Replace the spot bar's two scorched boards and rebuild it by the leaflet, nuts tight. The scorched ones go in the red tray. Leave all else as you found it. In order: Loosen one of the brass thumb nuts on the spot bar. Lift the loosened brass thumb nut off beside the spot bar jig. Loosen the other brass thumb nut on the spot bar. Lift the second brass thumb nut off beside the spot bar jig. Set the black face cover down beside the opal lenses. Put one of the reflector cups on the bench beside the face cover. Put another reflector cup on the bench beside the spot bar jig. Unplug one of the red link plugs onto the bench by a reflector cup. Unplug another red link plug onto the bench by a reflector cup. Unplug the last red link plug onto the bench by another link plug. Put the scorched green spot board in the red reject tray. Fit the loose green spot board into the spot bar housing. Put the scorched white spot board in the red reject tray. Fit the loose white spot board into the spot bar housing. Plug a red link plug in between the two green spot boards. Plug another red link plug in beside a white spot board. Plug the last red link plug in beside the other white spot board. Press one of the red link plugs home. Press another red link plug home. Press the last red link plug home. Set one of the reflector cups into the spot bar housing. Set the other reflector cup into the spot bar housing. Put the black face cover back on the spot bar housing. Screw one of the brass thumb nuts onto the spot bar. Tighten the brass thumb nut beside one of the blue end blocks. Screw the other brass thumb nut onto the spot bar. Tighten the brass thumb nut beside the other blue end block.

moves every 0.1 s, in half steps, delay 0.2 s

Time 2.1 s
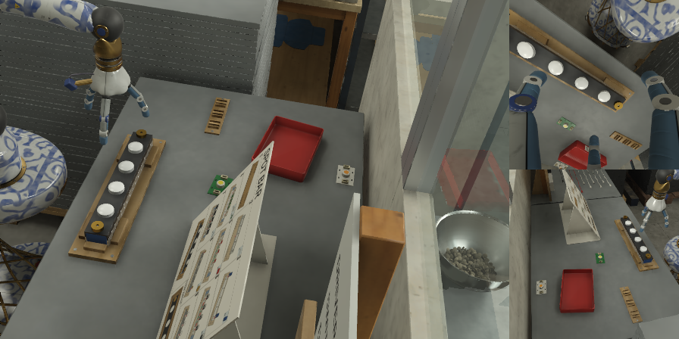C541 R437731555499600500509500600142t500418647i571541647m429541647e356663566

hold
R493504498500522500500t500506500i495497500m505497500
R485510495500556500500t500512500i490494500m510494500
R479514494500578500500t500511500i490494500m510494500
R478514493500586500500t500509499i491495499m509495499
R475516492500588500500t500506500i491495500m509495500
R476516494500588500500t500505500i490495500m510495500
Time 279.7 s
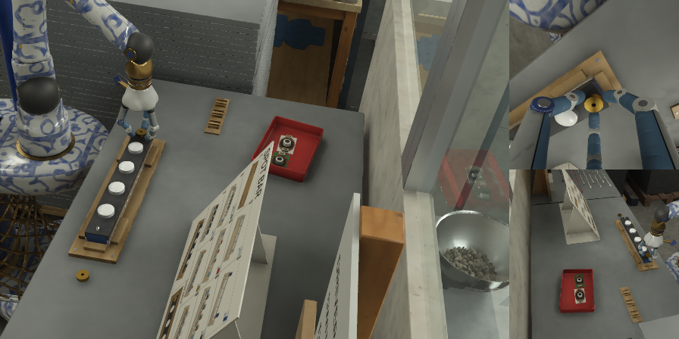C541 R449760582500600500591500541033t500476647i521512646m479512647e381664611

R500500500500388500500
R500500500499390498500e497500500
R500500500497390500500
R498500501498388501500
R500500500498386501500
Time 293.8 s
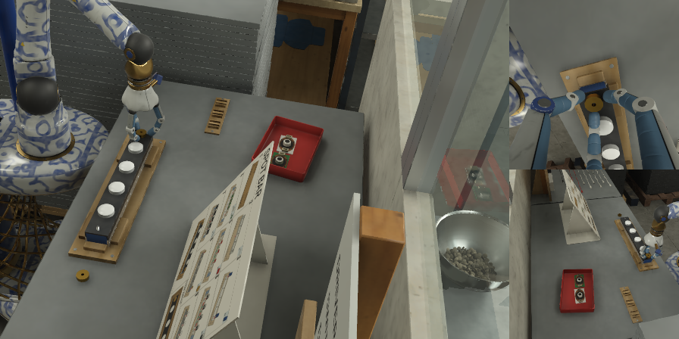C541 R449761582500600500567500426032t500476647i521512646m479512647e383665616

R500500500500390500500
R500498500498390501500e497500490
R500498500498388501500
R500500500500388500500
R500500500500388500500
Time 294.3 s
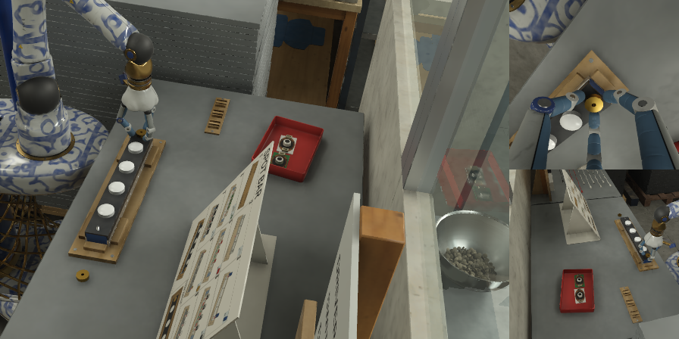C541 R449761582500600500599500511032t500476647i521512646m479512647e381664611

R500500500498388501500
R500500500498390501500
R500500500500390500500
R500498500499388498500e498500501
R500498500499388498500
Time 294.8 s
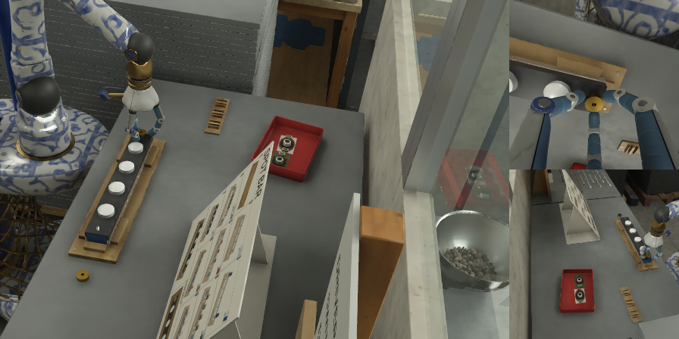C541 R449761582500600500531500595032t500476647i521512646m479512647e380664607

R500500500498388501500
R500500500498388501500
R500500500500396500500
R500500500500434500500
R500500500
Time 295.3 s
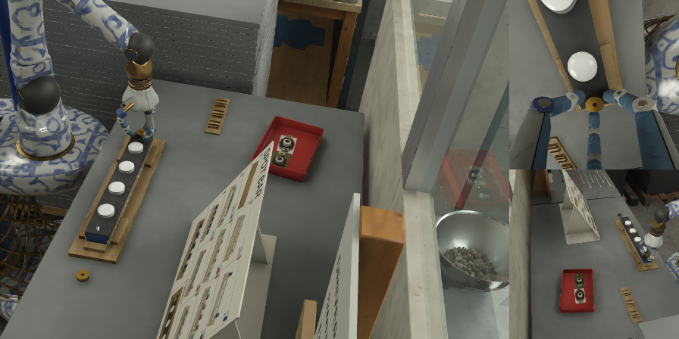C541 R450761582500600500433500575032t500476647i521512646m479512647e380664606

hold
hold
R500500500500504500500t500506500i496498501m505497500
R500500500500506500500
Rt500506500i496498500m505497500
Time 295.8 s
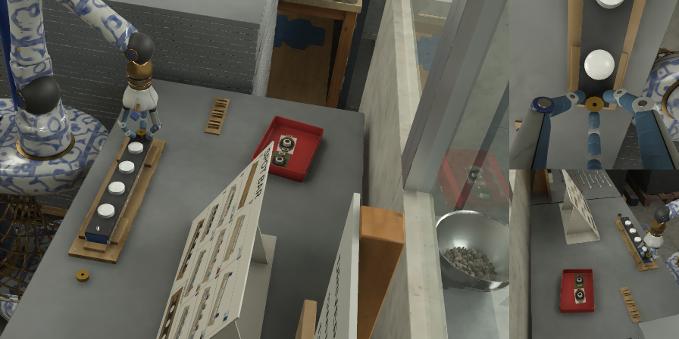C541 R449761582500600500415500552032t500476647i521512646m479512647e379664605

R500500500500506500500t500501500i495497500m505497500
R500500500500524500500t500506497i493496497m506496497
R500500500500546500500t500511494i487493493m511493493
R500500500500576500500t500515493i482491490m516490490
R500498500500598500500e502502511
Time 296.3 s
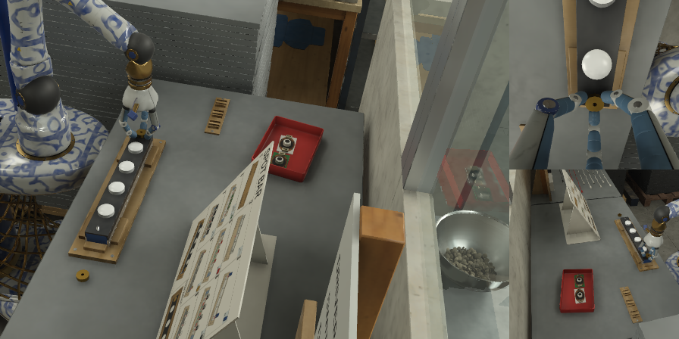C541 R449761583500600500421500561023t500480647i518509648m484510647e379664606

R500498500502610499500i483491491
R500498500502612499500m515492492
R500498500500612500500
R498498501500612500500
R498498501502612499500
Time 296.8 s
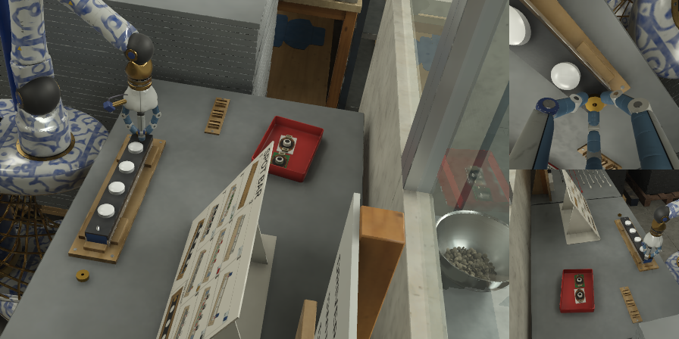C541 R450761582500600500496500600021t500482647i517509647m484508646e380664607

R500498500502612499500e505500515
R501498502500612500500
R501498502500610500500
R501498502502612499500
R500498500502612499500e504504517
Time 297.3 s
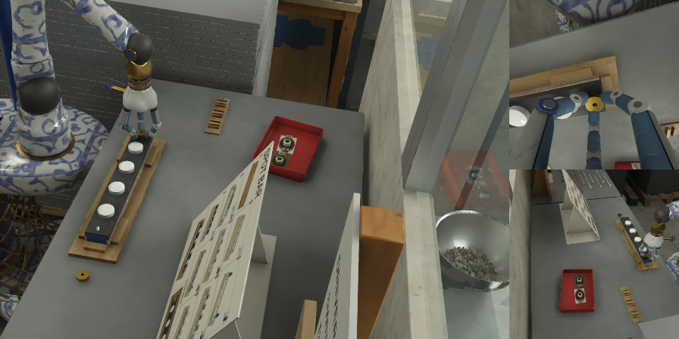C541 R449761582500600500584500554021t500482647i517509647m484509646e381664610

R500498500502612499500
R500498500502614499500
R500498500502614499500
R502498499500610500500e512504526
R502498499500612500500
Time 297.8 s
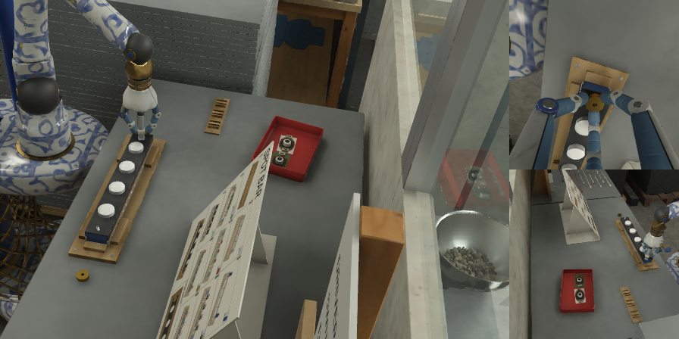C541 R449761582500600500589500454021t500482647i517509647m484509646e382665614

R502498499500612500500
R502498499502612499500e518512542
R502498499499610498500
R502500499499612498500
R500500497500612500500e534528561
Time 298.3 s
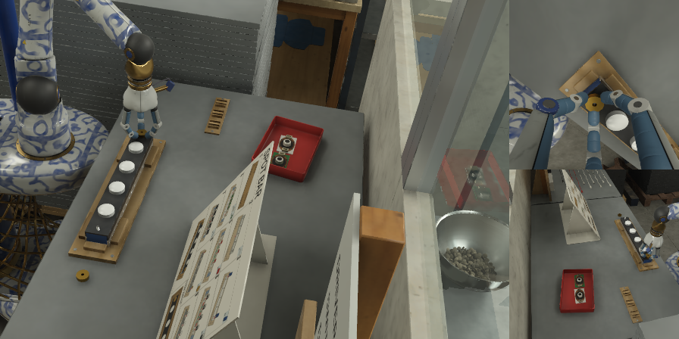C541 R449761583500600501505501400021t500482647i517509647m484508646e386667622

R500498497502612499500i484490491
R500498497500612500500
R499500498500612500500e550544565
R499500498500606500500
R499500498500566500500
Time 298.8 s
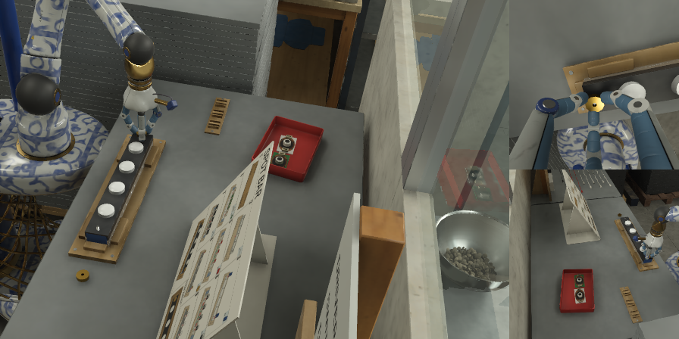C541 R450761583500600500416500445021t500482647i517509647m484508646e395674638

R499500498500524500500
hold
R499498498
Rt500510495i488492493m512495494
R499500498500494500500t500503499i496497498m504498498
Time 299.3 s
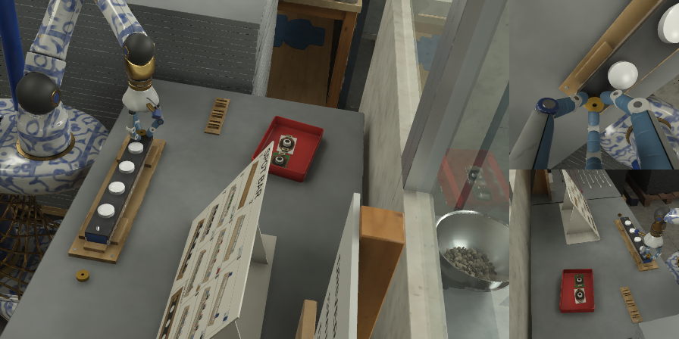C541 R450761583500600500400500494021t500482647i517509647m484508646e402681646

R499500498500492500500t500499500i501500500m499500500
Rt500499500i501501500m499501500
R499500498500494500500t500499500i502501500m499501500
R499500498500476500500t500498500i502501500m499502500
R500498500500454500500t500496500i503502500m497503500
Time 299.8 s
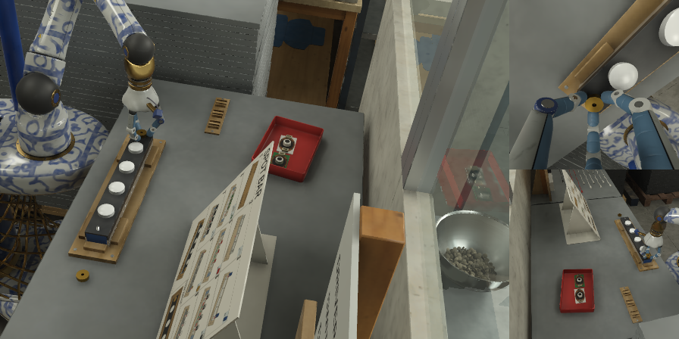C541 R450761583500600500400500490025t500479647i518510647m482509647e401680645

R500498500500424500500
R500500500500400500500i502501500e458464451
R499500498500390500500
R500498500499390498500
R500498500499390498500
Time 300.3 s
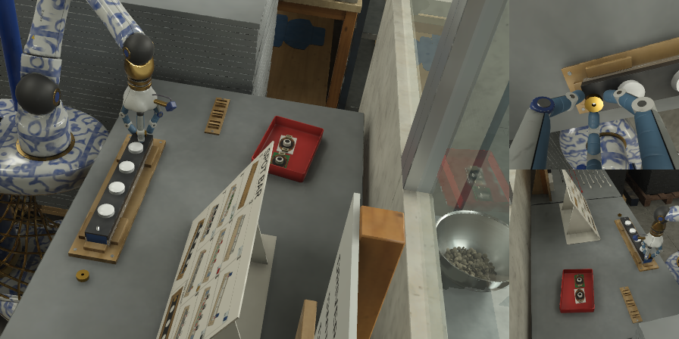C541 R449761582500600500427500432033t500475647i521512647m479512647e394674637

R501500502498390501500e471476445
R500500500498390501500
R502500499500390500500
R500500500500388500500e486492465
R500500500498390501500
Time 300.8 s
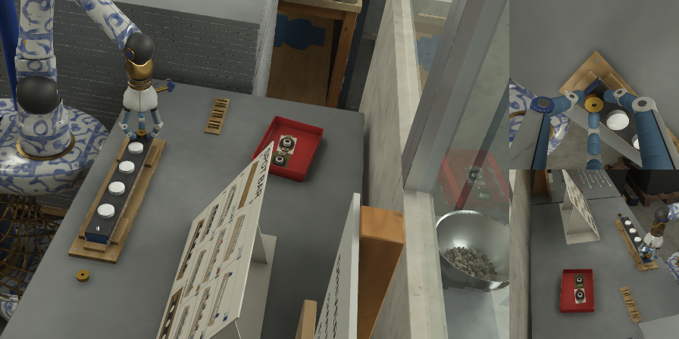C541 R449761582500600500522500402033t500475647i522512647m479512647e385666621

R500498500498388501500
R500498500500390500500
R500500500500390500500
R498500501498388501500e495498488
R500500500498388501500
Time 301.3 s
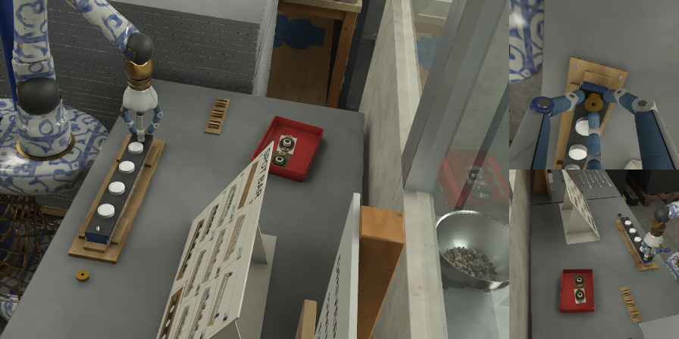C541 R450761582500600500591500460033t500475647i522512647m479512647e382665613

R500500500498388501500
R500500500500390500500
R500500500500388500500
R500498500498388501500
R500498500498390501500e499500498
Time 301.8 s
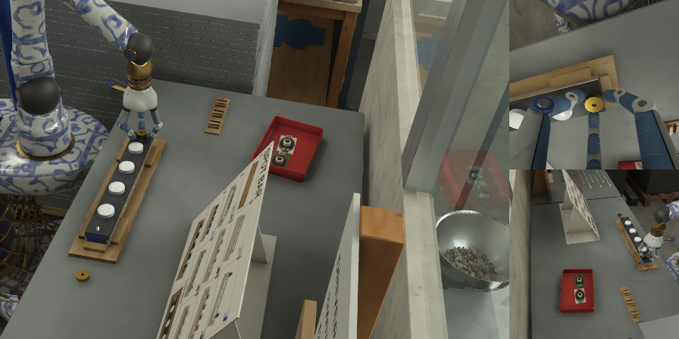C541 R449761582500600500574500567033t500475647i522512647m479512647e380664609

R500500500500390500500
R500500500500388500500
R500500500498388501500
R500500500497390500500
R500500500500390500500
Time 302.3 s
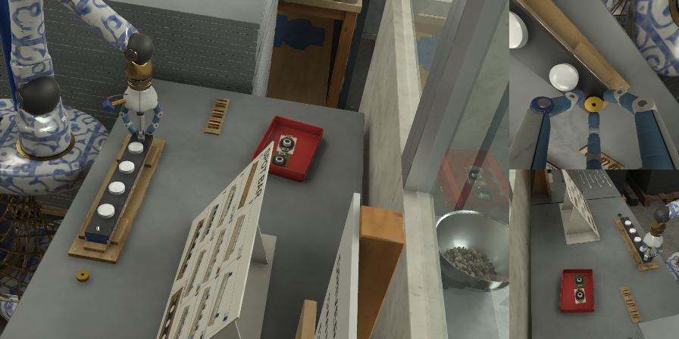C541 R449761582500600500479500598033t500475647i522512647m479512647e380664607

R500498500500396500500
R500500500500434500500
R500500500500474500500
hold
hold
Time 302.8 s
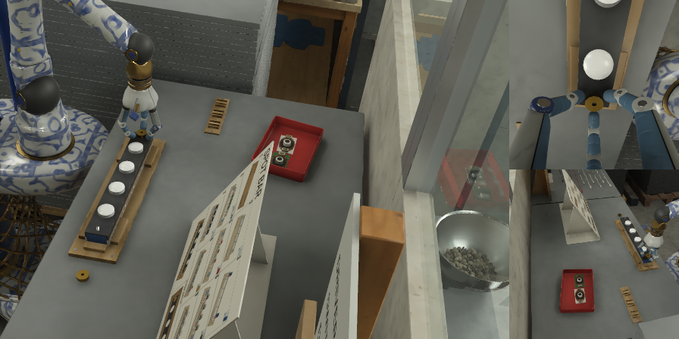C541 R449761583500600500415500552033t500475647i522512647m479512647e379664605

R500500500500504500500t500504500i497499500m503499500
R500500500500508500500t500506500i495498500m505498500
Rt500506500i495497500
R500500500500506500500t500506500i495497500m505497500
R500500500500522500500t500502499i498499499m502499499
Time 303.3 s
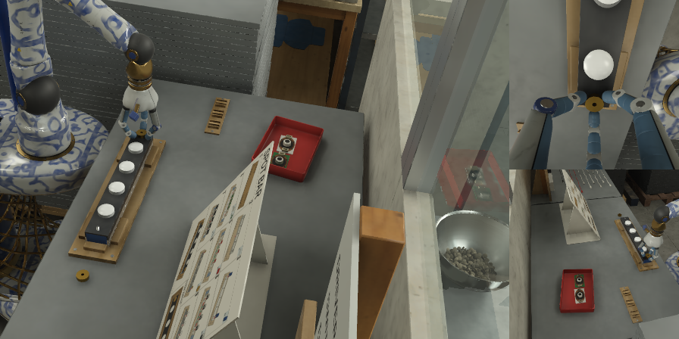C541 R450761582500600500416500555026t500480647i519511647m482511647e379664605

R500500500500546500500t500510495i488493494m512493494
R499500498500572500500t500518490i478488486m521487486e502500511
R499498498500594500500t500523487i472485481m526484482
R498498501500604500500i472484480m526484481
R500498500502606499500m526485482
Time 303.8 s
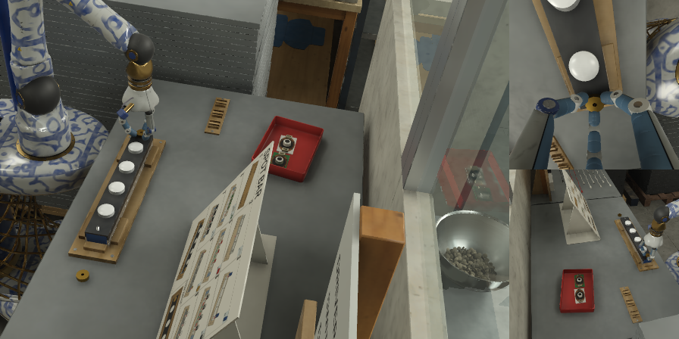C541 R450761582500600500446500584021t500482646i517510646m484509646e380664606

R500498500502606499500
R500498500500604500500m526486482
R501498502500604500500
R501498502502606499500
R501498502502606499500e503502516
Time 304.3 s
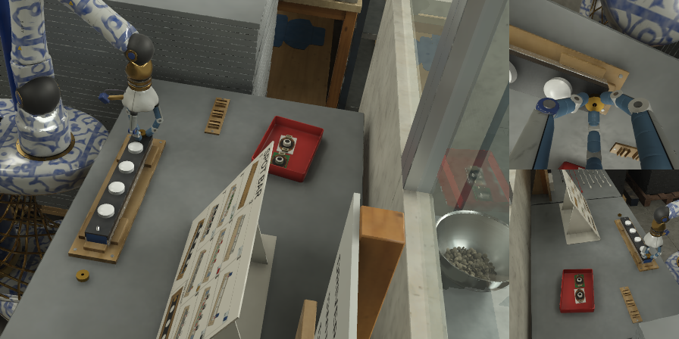C541 R449761582500600500540500592020t500482646i517509646m485508646e380664608

R500498500500604500500
R500498500500604500500
R501498502502604499500
R501498502502606499500
R501498502502606499500e506502519
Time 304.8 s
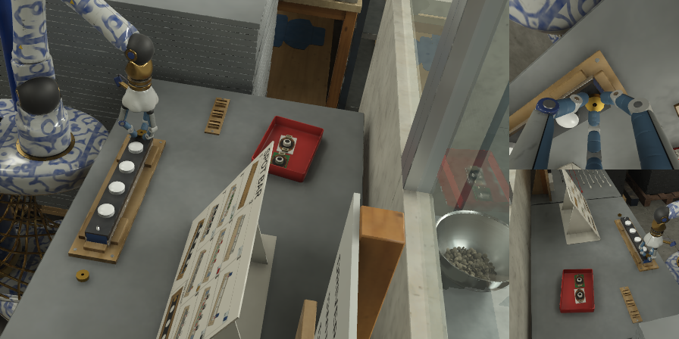C541 R449761582500600500598500518020t500482646i517509646m485508646e381664610

R501498502500604500500
R500498500500606500500
R500498500502606499500e507506526
R500498500502604499500
R502498499500604500500
